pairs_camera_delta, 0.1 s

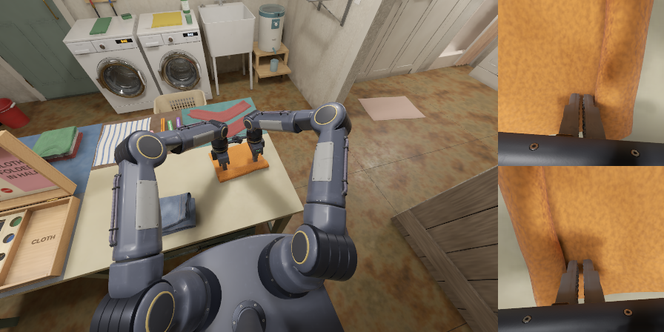R 30 -36 895, 4 67 74, -28 -70 65, 6. L -117 8 865, 4 67 74, 28 70 -66, 4. Base. Head -16 56. Camera 1557, 0 -56 -83

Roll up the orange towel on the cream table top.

R: position x=+3 y=+8 z=-5 rotation rx=+0.8 ry=+0.0 rz=+0.0 grip=+21 | L: position x=+1 y=+7 z=-4 rotation rx=+0.9 ry=+0.0 rz=+0.0 grip=+36 | base forward=+0 left=+0 turn_left=+0.0
